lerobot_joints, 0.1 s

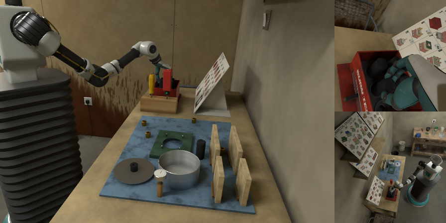R joints 45 -6 74 -8 -80 5, 656 -184 116, 0 2 -100, 100 -6 0, 25, tips 15 26 124, 24 66 125, 6 66 125, -10 43 56, -22 42 51. Torso joints 349. Base. Camera -200 -1223 505, 60 69 -40, 76 -65 3
{"j1.pos": 44.8, "j2.pos": -6.5, "j3.pos": 74.2, "j4.pos": -8.2, "j5.pos": -80.3, "j6.pos": 5.5, "grip.pos": 26, "thumb_x.pos": 14.5, "thumb_y.pos": 26.0, "thumb_z.pos": 124.0, "index_x.pos": 23.7, "index_y.pos": 66.5, "index_z.pos": 125.3, "middle_x.pos": 5.7, "middle_y.pos": 65.9, "middle_z.pos": 124.8, "ring_x.pos": -10.0, "ring_y.pos": 43.1, "ring_z.pos": 55.7, "little_x.pos": -21.8, "little_y.pos": 41.7, "little_z.pos": 50.8, "t1.pos": 348.8, "forward.pos": 0.0, "left.pos": 0.0, "turn_left.pos": 0.0}

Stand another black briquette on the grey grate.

{"j1.pos": 44.8, "j2.pos": -6.5, "j3.pos": 74.3, "j4.pos": -8.2, "j5.pos": -80.3, "j6.pos": 5.5, "grip.pos": 11, "thumb_x.pos": 14.5, "thumb_y.pos": 33.0, "thumb_z.pos": 123.0, "index_x.pos": 23.0, "index_y.pos": 61.7, "index_z.pos": 124.2, "middle_x.pos": 5.6, "middle_y.pos": 61.3, "middle_z.pos": 123.1, "ring_x.pos": -10.3, "ring_y.pos": 42.5, "ring_z.pos": 55.8, "little_x.pos": -21.4, "little_y.pos": 41.7, "little_z.pos": 50.8, "t1.pos": 348.9, "forward.pos": 0.1, "left.pos": 0.0, "turn_left.pos": 0.0}
